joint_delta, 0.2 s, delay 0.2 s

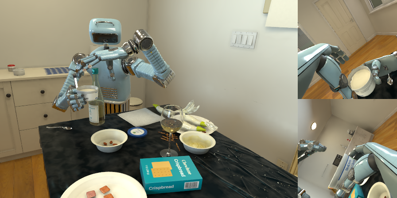R joints 48 17 -31 111 3 -28 130, 610 148 216, -2 97 26, 100 2 0, 83, tips 16 40 128, 25 140 127, 6 138 127, -11 129 123, -27 132 106. L joints 76 69 -12 83 111 -84 -21, 601 192 299, -1 -19 -98, -52 84 -16, 108, tips 16 -19 126, 25 -159 125, 6 -159 126, -11 -160 121, -28 -159 100. Torso joints 215. Camera 1392 630 513, -91 -24 -33, -27 96 4

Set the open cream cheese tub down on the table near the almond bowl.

R501501499500501501500485t501519501i499478501m500485500r500500500 L480440486498492518449500t500500500i500500500m500500500r500500500l500499500
